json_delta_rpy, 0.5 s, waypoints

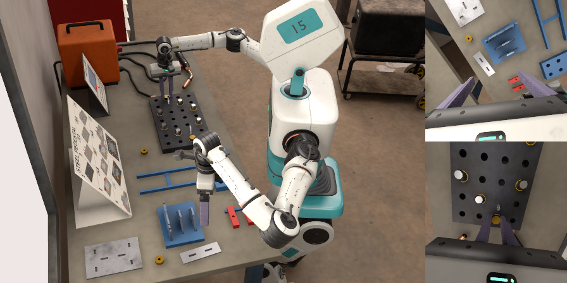R 582 -385 41, 0 0 -100, 95 33 0, 25. L 336 355 178, 0 0 -100, 0 -100 0, 128. Base. Camera 258 1327 1308, 5 -75 -66, -100 -8 2

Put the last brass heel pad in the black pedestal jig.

{"right": {"position": {"x": 0.0, "y": 0.0, "z": -1.0}, "grip": 0.31}, "left": {"position": {"x": 0.2, "y": -0.1, "z": 0.0}}}
